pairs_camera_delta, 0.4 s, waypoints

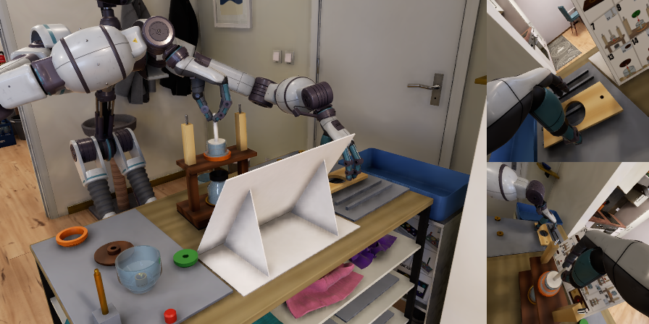R -82 -133 1081, 9 92 39, 99 -5 -12, 3, tips 23 45 153, 30 72 155, 6 65 153. L 308 21 1289, 3 92 38, -61 -28 74, 106, tips 21 5 154, 34 -121 155, 9 -121 154. Base. Camera 588, -3 -93 -38

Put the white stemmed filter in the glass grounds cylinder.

R: position x=+0 y=+9 z=+4 rotation rx=-0.1 ry=-0.4 rz=+1.0 grip=-3 thumb thumb_x=+2 thumb_y=+9 thumb_z=-3 index index_x=+0 index_y=-9 index_z=-3 middle middle_x=+0 middle_y=+0 middle_z=+0 | L: position x=+0 y=+0 z=-1 rotation rx=-0.2 ry=+0.4 rz=-0.3 thumb thumb_x=+0 thumb_y=+0 thumb_z=+0 middle middle_x=+0 middle_y=-1 middle_z=+0 | base forward=+0 left=+0 turn_left=+0.0
